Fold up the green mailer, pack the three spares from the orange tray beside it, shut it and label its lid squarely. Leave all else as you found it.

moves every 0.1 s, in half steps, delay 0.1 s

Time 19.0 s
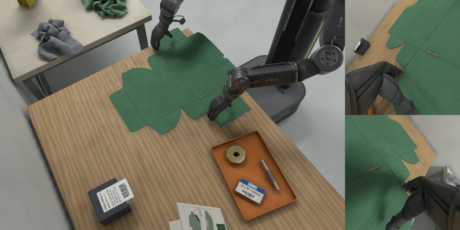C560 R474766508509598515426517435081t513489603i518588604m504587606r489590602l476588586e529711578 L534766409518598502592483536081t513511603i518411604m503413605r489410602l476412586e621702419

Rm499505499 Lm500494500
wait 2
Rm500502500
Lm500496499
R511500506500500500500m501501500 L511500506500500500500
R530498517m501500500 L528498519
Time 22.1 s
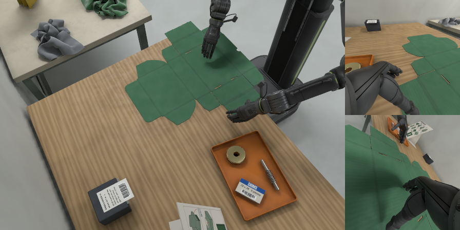C560 R533764491491600501469498405081t513489603i517589604m503589605r489590602l476588586e542721589 L552759407483576563585479548081t513511603i517412605m503410605r489410602l476412586e648701414

R507524500493498512500 L488510516514490535500
R506518505486500522500 L482510531498494539500
R507512508480500533500 L478510539488496536500
R507508508477500538500 L480508540483498532500
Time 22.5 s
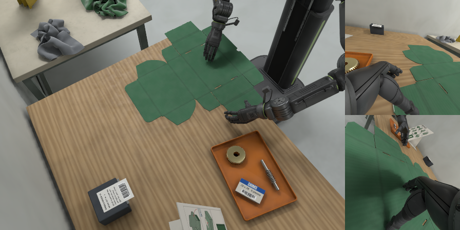C560 R534768490486599497471493404081t513489603i517589604m503589605r489590602l476588586e545723589 L550760408467565569586490551081t513511603i517412605m503410605r489410602l476412586e650707419

R507508508476500539500 L483506532486498525500
R505508506478500536500
R506506505484500528500
R504504505490500517500m500501500 L499498504498500503500
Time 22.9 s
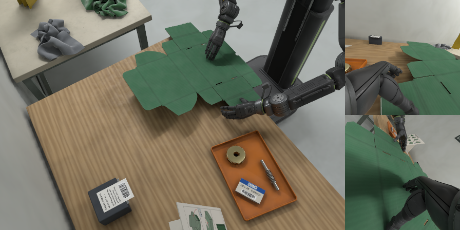C560 R534768491466593485474476406081t513489603i517589604m503589605r489590602l476588586e553727594 L547762413456564563585507552081t513511603i517412605m503410605r489410602l476412586e651713423

R500504503
Rt501501500
hold
hold
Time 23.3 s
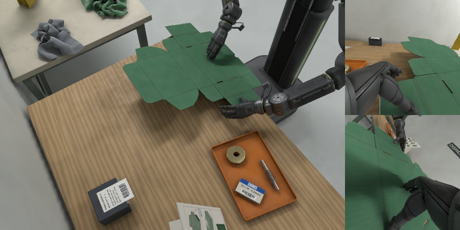C560 R535768491460590482476470408081t512489603i517589604m503590605r489590602l476588586e556728595 L547762414455564562585509552081t513511603i517412605m503410605r489410602l476412586e652713424

L499500502
Rt502502501 Lt499499500
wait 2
Rt502502501
Lt498498501
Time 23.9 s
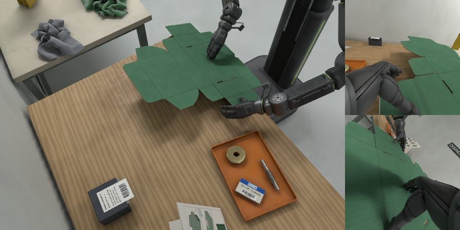C560 R535769491460590482476470408081t512489603i517589604m503590605r489590602l476588586e556728595 L547762414456564563585509552081t513511603i517412605m503410605r489410602l476412586e651714424

Rt502503500
hold
hold
Rt503504501
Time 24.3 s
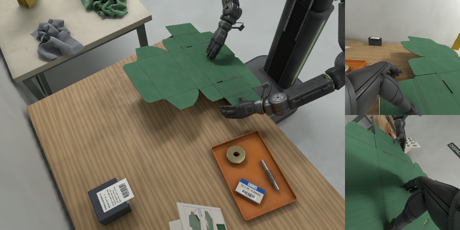C560 R535769491460590482476470408081t512489602i517589604m503590605r489590602l476588586e556728595 L547762414456564563585509552081t513511603i517412605m503410605r489410602l476412586e651714424

Rt503505502
Rt503505502 Lt498498500
Rt503507502 Lt498497500
hold
Rt503508502
hold
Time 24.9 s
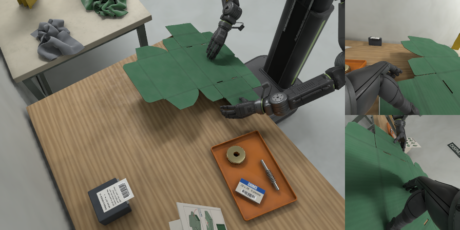C560 R535769491460590482476471407081t513489603i517589604m503590605r489590602l476588586e556728595 L547762414456564563585509552081t513511603i517412605m503410605r489410602l476412586e651714424

Rt503506501 Lt498497501
Rt503505501 Lt498496501
Rt503503500
R498502499 Lt498495501
Lt498494501
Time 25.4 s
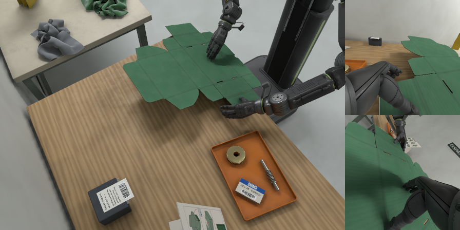C560 R535769491460590482476471407081t513491603i517589604m503590605r489590602l476588586e556728596 L547762414456564563585509552081t513510603i517412605m503410605r489410602l476412586e651714424

hold
Rt503504501 Lt497497500
hold
L499500502
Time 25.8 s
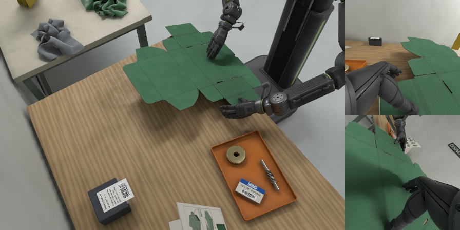C560 R535768491460590482476471407081t512490602i517589604m503590605r489590602l476588586e556728595 L547762414456564563585509552081t513507604i517412605m503410605r489410602l476412586e651714424

hold
Lt497498500
hold
hold
hold
hold
Rt504504501
hold
hold
hold
hold
Lt497497501
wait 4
Lt497498500
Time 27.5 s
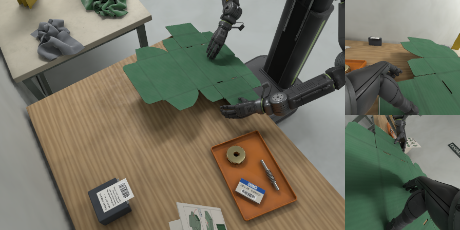C560 R535768491460590482476471407081t513490602i517589604m503590605r489590602l476588586e556728595 L547762414456564563585509552081t513508603i517412605m503410605r489410602l476412586e651713424

hold
hold
hold
Rt504504501 Lt497498500
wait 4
L481500518500500500500
R497504500498500499500 L462500534501500498500
R492504497502498494500 L447498548502500497500t497497500
R486504495506496485500 L444498551504500495500e459494492
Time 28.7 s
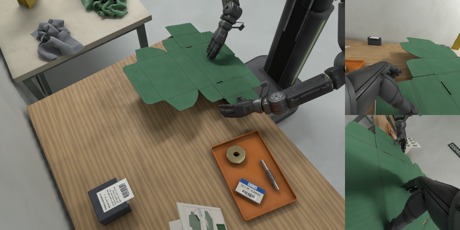C560 R535768491460590482476471407081t512490602i517589604m503590605r489590602l476588586e556728595 L545762416456564563585508552081t512508603i517412605m503410605r489410602l476412586e650714424

R480504493512496477500 L457494540507502490500
R476506492517494470500 L474492531511506486500t500498501
R476506492520494467500 L488484519516510479500t501501501
R474508491521494466500t500505501m500500501 L498480513519512474500t502503500
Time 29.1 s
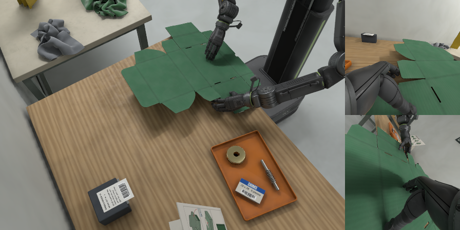C560 R534768490470594487476480405081t516488602i517589604m503590605r489590602l476588586e549726593 L537761423460564566586502551081t510506603i517412604m503410605r489410602l476412586e644712422

R476510492518494469500t498506501 L498480513518512473500t502504500i501499500
R479510494515494474500t497505501 L494478518514514475500
R487510498510496483500t496505501m500499501 L485474526503516482500
R490510500504498491500t494506501m500499501 L476472539494520488500
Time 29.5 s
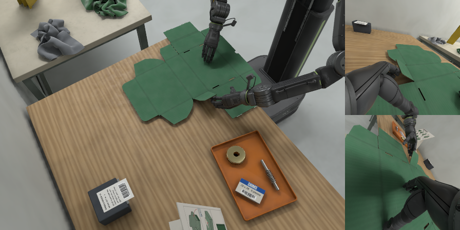C560 R531768489487599497477494403081t519488602i517589604m504590605r489590602l476588586e541721588 L537758425473561574588485544081t512510603i517411604m503410605r489410602l476412586e639708419

Rt492506501 L466476549484522495500i501500500
Rt492506500 L458486559476524499500
Rt491505500 L455504564472526501500i501501500
L453518562468526503500
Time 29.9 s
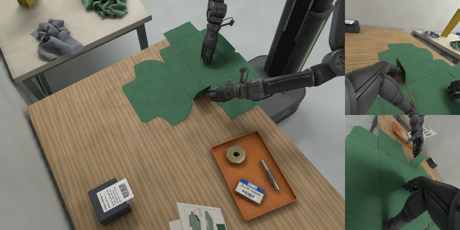C560 R530768489491600499477497403081t516490602i517589604m504589605r489590602l476588586e539720586 L533754432485567573592483535081t512510603i518410604m503410605r489410602l476412586e633706418

Rt493504500 L459530554468524503500
Rt492504500 L466538545469520502500
Rm499500500 L475540536473518502500i501501501
Rt492505500 L481538528477514500500i500500501
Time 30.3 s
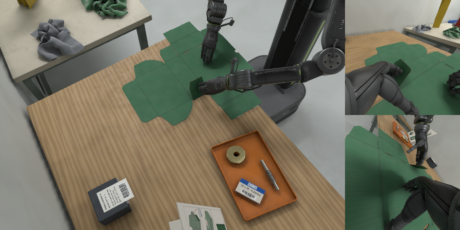C560 R530768489491600499477497403081t515490602i517589604m504589605r489590602l476588586e539720586 L526759441493579561596489525081t512510603i518411604m503411605r489410602l476412586e625707421

L488528519484510501500
Li499500500
Rt492504500m500500501
Rt492504500
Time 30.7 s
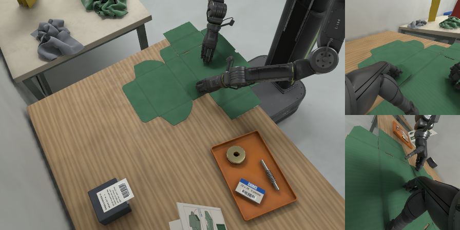C560 R531768489491600500477498403081t514490602i517589604m503590605r489590602l476588586e539720586 L524763444496585553598492520081t512510603i518413605m503410605r490410602l476412586e621708423

Rm500500501
hold
Rt498503500 Lr499499500
hold
Rt499502500
Rt500502501
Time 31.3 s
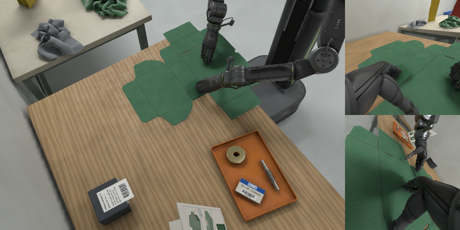C560 R530768489491600499478497403081t509492602i517589604m504589605r489590602l476588586e539720586 L524763444495585552598493520081t512510603i518411604m503410605r490411602l476412586e621708423

Rt501502501m499501500 Lr499498500
hold
Rt502502501
hold
Rt503502500
Lr498497500
Rt504502500
Rt504502501 Lr498497499
hold
Rt505501501
L500506503r498496499
Rt505502501
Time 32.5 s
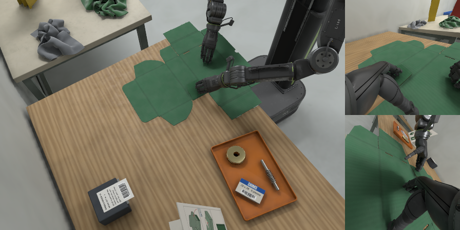C560 R530768489491600500478498402081t511492602i517589604m503590605r489590602l476588586e539720586 L524763444495585552598493520081t512510603i518411604m503410605r490411602l476412586e621708423

Rt506501501
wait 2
Rt507501500
hold
Lr498495499
Rm499499501
Rt507501501
hold
Rt508501500 Lr497496499
Rt508501500
R499508504 L499502502e494494498
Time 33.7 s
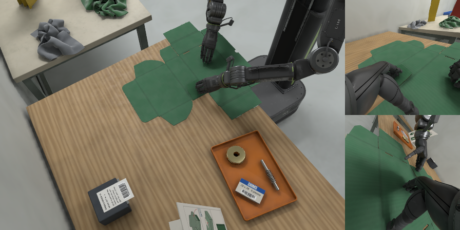C560 R530768489490600499478497402081t513491602i517589604m503590606r489590602l476588586e539720586 L524764444495585552598493520081t512510603i518411604m503410605r490410602l476412586e621708423

R490494500501492498500m499499500 L498486489512496497500
R480480497501482498500 L499466474524490495500
R467468490501470498500t504501500m499498500e453456490 L509452454534482495500
R463462482502462497500t496498501m500499500 L522446441538478496500r499500500
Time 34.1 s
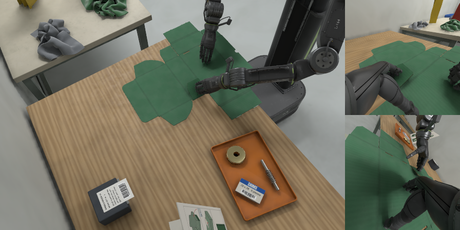C560 R528767488491600500484498401081t519492603i517589604m503590606r489590602l476588586e537719586 L523761442495581558597490522081t512510603i518411604m503410605r487406601l476412586e621707422

R461468476502456494500t494497501m501500500 L536460432540474497500r502503500
R457476470502454494500 L543476430540474500500r502504501
R454484465502452491500 L543494440532476501500
R455490464502452491500t499500500 L540506457519482504500
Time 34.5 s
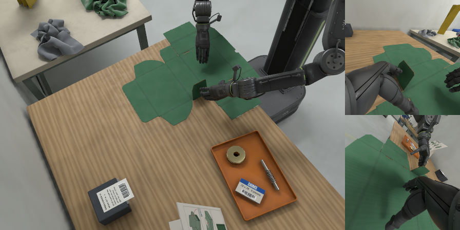C560 R521762484494600500509500400081t514489603i517589604m503589606r489590602l476588586e529711582 L528754431487567573593483532081t512510603i518411604m503410605r489409602l476412586e627706419

R455498464502454491500 L547512478502492511500
R461506466500456493500 L560512497488500519500
R469516472499464494500 L572512514475504526500
R480528480500472497500 L578510529468508529500
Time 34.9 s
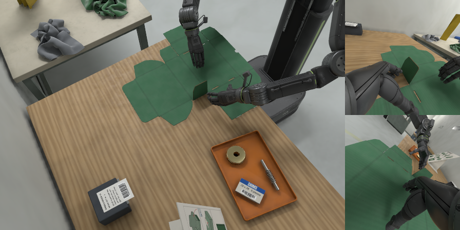C560 R514763478499600500534501406081t513489603i517589604m503589606r489590602l476588586e525706571 L536756427479565573592489537081t512510603i518411604m503410605r489410602l476412586e636708419

R488538489 L580508553466510532500e598492499
R495544496 L580504577466510535500
R499534502500498500500 L578502603468510536500
L574500621470510537500
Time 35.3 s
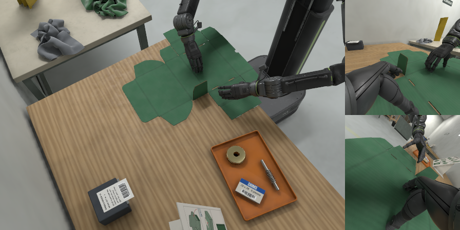C560 R512768476500600499542499409081t513489603i517589604m504589605r489590602l476588586e526707563 L548758435469573561594513532081t512510603i518411604m503410605r489410602l476412586e653707419

R502520504m499501501 L569496634472512537500
Rm500500501 L564494641477512538500
L561490646478512536500
Rm500501502 L559492644479510534500
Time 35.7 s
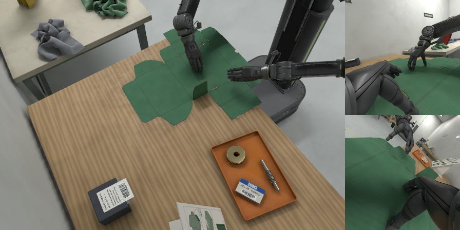C560 R512768476500600498542498409081t513489603i517589604m504589604r489590602l476588586e527708563 L559758456457575551590536523081t512510603i518411604m503410605r489410602l476412586e666709424

L556496642479506534500
Rt500501500 L556502639476506535500
Rm499501502 L554514638475504536500
Rt499502500 L551528636472502537500
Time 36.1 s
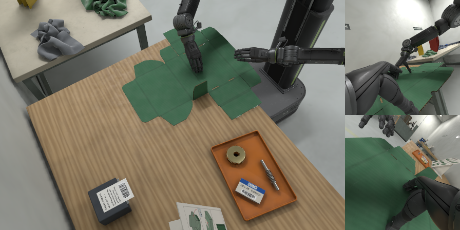C560 R512768476500600497542497409081t513489603i517589604m504590604r489590602l476588586e527708563 L568757478445572543582555513081t512510603i518411604m503410605r489410602l476412586e679719443

Rm499501502 L545548624471498536500
Rt500502501 L537568608468492533500
L525592584467488530500
R502518501 L512610561467484528500
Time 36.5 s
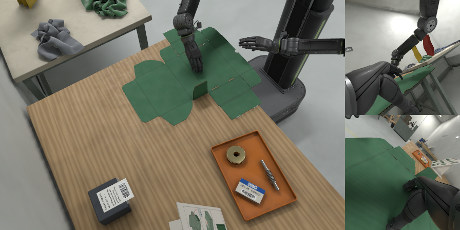C560 R512768476500600497542497409081t512489603i517589604m503590605r489590602l476588586e527708563 L575765497430565529569572504081t512510603i518411604m503410605r489410602l476412586e685724459

Rm500501502 L496614539470482523500
L479604522473482520500
L460574500480488513500
L446542482488492506500
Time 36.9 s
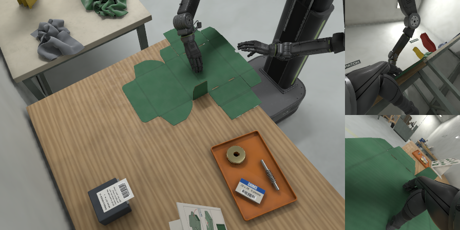C560 R512768476500600497542497409081t513490603i517589604m503590605r489590602l476588586e527708563 L573783503419558511558581497081t512510603i518411604m503410605r489410602l476412586e678731472

L443506472
L450476473
Rt500501500 L466444479498500496500
L476418482499500492500
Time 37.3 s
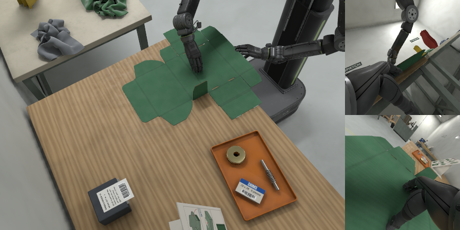C560 R512768476501600497542497409081t513490603i517589604m504590605r489590602l476588586e527708563 L565784500418557507557582495081t512510603i518411604m504412606r489410602l476412586e670735474

L468400479498500483500
Rm499500501 L452394467499500474500m499497499
L429406454498500466500m498496499
Rt501503501m500501501 L416426445498500463500
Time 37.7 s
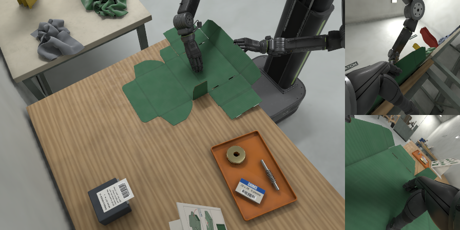C560 R512767476500600497542497409081t512488603i517589604m503589605r489590602l476588586e527708563 L560769496424565506565576494081t512510603i518411604m503411605r490412603l478415587e675733476

L413458442498498463500m500500501l498495498
Rt502504501 L417488448498494463500m501501500r499494498l498495497
L430512457499488462500r497489497l499498499
Rt502503500 L444526471498482459500r497490497l499499500
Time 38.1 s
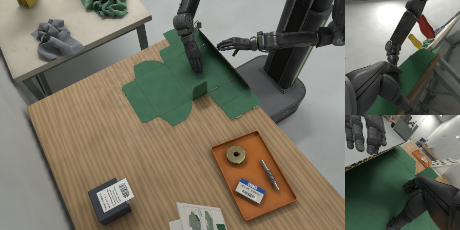C560 R512768476500600497542497409081t512490603i517589604m502592605r489590602l476588586e527708563 L547763488439579504579561494081t512510603i518411604m503410605r492414603l477412586e667736484

Rt502504501m501498502 L460530480500482460500r496492498e426504582
Rm502497502 L472528487499484464500e438500559
Rm503495502 L482528491500488473500m499501501e457500530
Rt504502500m504494501 Lm498502502r496501501e472500517
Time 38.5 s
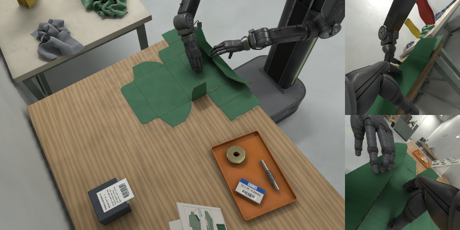C560 R512768476500600498542498409081t511491603i517589604m501594605r489590602l476588586e527708562 L542766485454589499589546501081t512510603i518411604m505408603r490405600l476412586e656737496

Rm504493501 Lm497503503l501500500
Rt505502500m505492502 Lm497504504r496504502
Rt505503501m505491502 Lr495505502
Rt505503501m505490502 Lm496505504r495506502
Rm506489502 Lr496507502
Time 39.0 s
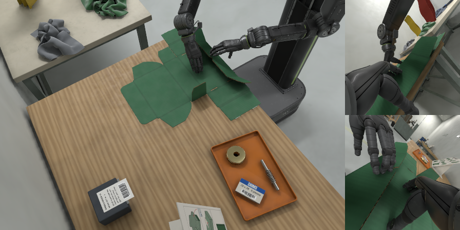C560 R512768476499600498542498409081t512491603i517589604m501594604r489590602l476588586e527708562 L542766485455589497589545502081t512510603i518411604m505409604r489405601l477412585e654737498

Rm506488503 Lm495505504r497507502
Lr497508503
Rm505487503 Lm495505504r498508503
Lr498508503
Rm504486502 Lm495505503r499509502
Lm494505503
hold
Rm503486503 Lr500508502
Lr500508502
Rm502486503 Lm493506502
Rt501502501 Lr501508502
Rm502485502
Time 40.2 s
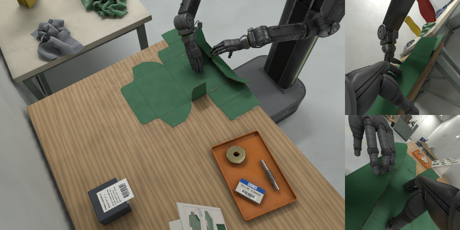C560 R512768476500600497542498409081t514492603i517589604m504591605r489590602l476588586e527708562 L542765486454589497589546502081t512510603i518411604m505410605r488410602l477412586e654737498

hold
Rt501502500
Rt500502500 Lm492506502r502508503
Rm502485502
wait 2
Rt500503501m501485502 Lm491507501r503508502
hold
Rm501484502 Lr503509502
Rt499502500
hold
Lm492507502r503509502
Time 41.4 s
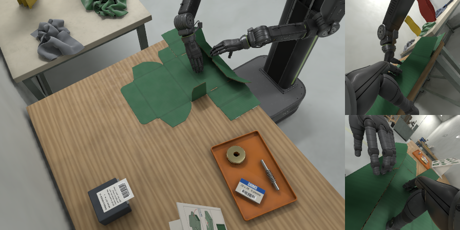C560 R513768476500600497542498409081t514492603i517589604m504590605r489590602l476588586e527708562 L542765485454589497589546502081t512510603i518411604m503410605r489410602l477412586e654737498

Rt499503501
hold
Lr504508503
hold
Rt499502500m501484503
L490528493r504509502
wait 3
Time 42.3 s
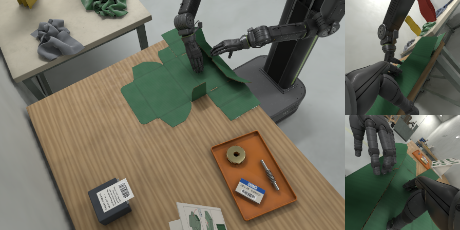C560 R513768476500600497542497409081t513492603i517589604m503590606r489590602l476588586e527708562 L542765485454589497589546502081t512510603i518411604m502410605r491411603l477412586e654737498

Lm494507503r501506501
hold
Rm501484502 Lm495507503r500505501
hold
Lr499503501
Rm502484501 Lr499502500
Lm496507503r499501500
Lr498501500
Lr498500500
Rm501485502 Lm497507504r497499500
hold
Lr497498500
hold
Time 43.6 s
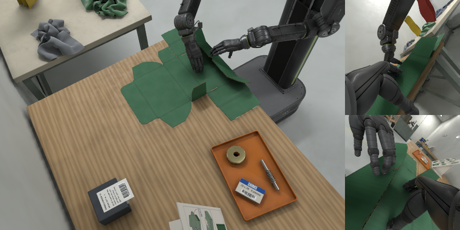C560 R513768476500600497542498409081t513492603i517589604m503589605r489590602l476588586e527708562 L542765485454589497589546502081t512510603i518411604m502410605r490412603l477412586e654737498

Lm497508503r498498500
Rt500501500m501486502
Lm498508503r498498500
Lm498509503
Rt501501500
Lr498498499
hold
Lm498510503r497497499
Rm502487502
Lr499499500
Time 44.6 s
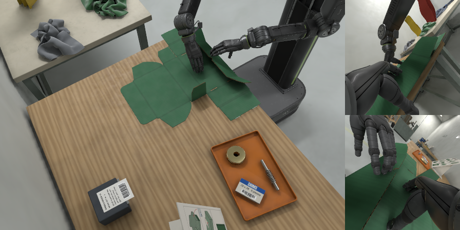C560 R513768476500600497542498409081t513492603i517589604m503589605r489590602l476588586e527708562 L542765485455589497589546502081t512510603i518411604m503409605r489409602l477412586e654737498

L490528493504500485500m498510503
hold
Lr500499500
hold
Lm498511503
L492524494503502492500
Rt502501501m501488503 L493516492503504502500e507508458
L498506493503510512500e522508431
L505496496503514522500r500499500
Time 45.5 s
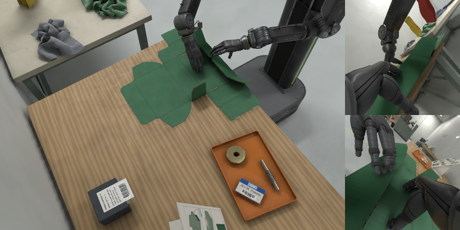C560 R513768476500600497542497409081t513492603i517589604m504589605r489590602l476588586e527708562 L542765485453588497588547502081t512510603i518411604m504410605r489410602l477412586e655738496

L525486506504514528500m497509502
Rt500501500 L549482522504514531500r501501500
Rt499501500 L568490536506510532500m499503500
Rt498501500 L580506547505506534500m500497499
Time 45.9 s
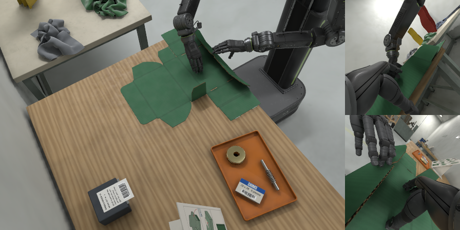C560 R512768475500600497543497410081t515492603i517589604m505589606r489590602l476588586e527708563 L544763486440580502580560496081t512510603i518411604m501419608r489409602l477412586e663737484

Rt498502500m498489502 L578520539504504528500m501492498r500501500
Rt498501500 L570526520500502520500m502492498
L570524487497504510500
Rt498501500m498490502 L578520449494504501500
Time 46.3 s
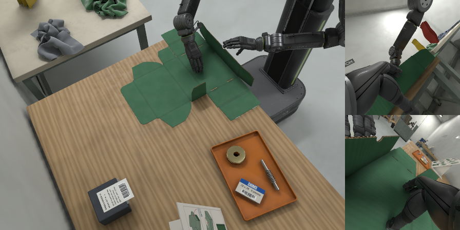C560 R512768476501600497543497410081t514492603i517589604m505589606r489590602l476588586e527708563 L555764492429570505570572495081t512510603i518411604m502414606r490410602l477412586e675733479

L587516420489504494500
L593516402486502492500m500499500
Rt498502500 L586512399485498494500
Rt497502500 L574510401484492495500
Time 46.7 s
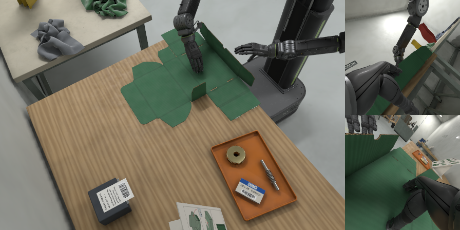C560 R512768476501600497543497410081t514492603i517589604m504589605r489590602l476588586e527708563 L570767482428570502569571489081t512510603i518411604m503411606r490410602l477412586e685726468

Rm498491502 L563504400484490495500
L556494392483488490500
L547484388485492484500
L536478389487494480500
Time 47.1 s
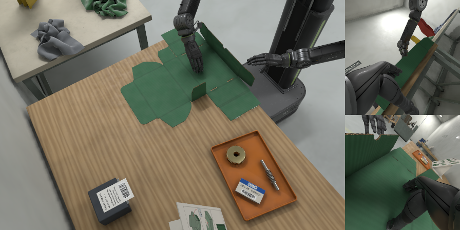C560 R512768476501600497543497410081t513492603i517589604m504589605r489590602l476588586e527708563 L582768465431572493572568486081t512510603i518411604m503410606r490410602l477412586e694717460

Rm498492502 L512476401490500483500
L481478418492504487500
L446478435493510490500
L416478445493516490500
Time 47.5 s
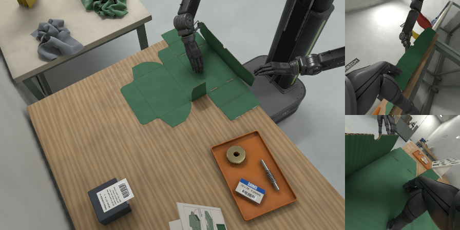C560 R513768476500600497543497410081t513493603i517589604m503589605r489590602l476588586e527708563 L586764449438578488578560483081t512510603i518411604m503410606r490410602l477412586e696709450

L402476457490524487500
L403476472486530482500
Rm498493502 L413480492484534478500
L420482513482536477500r499498500
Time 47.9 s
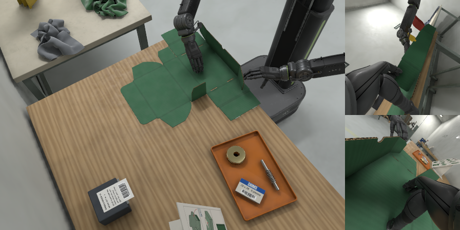C560 R513768476500600497543497410081t513492603i517589604m504589605r489590602l476588586e527708563 L572761442442581492579554471081t512510603i518411604m503410606r490412602l477412586e682708432

L432486531481538478500r500499500
L442492551482538481500
Rm498494502 L461496566485534486500i501496499
L483498572492524491500i501496499
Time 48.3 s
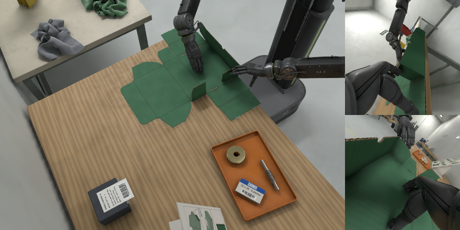C560 R512768476501600497543497410081t513492603i517589604m504588605r489590602l476588586e527708563 L560759445450586494577541450081t512510603i517414605m503410606r490410602l477412586e664700417

L503500572496516495500i501496499
Rm497495502 L517502568i501497499
L518502553
L510500533
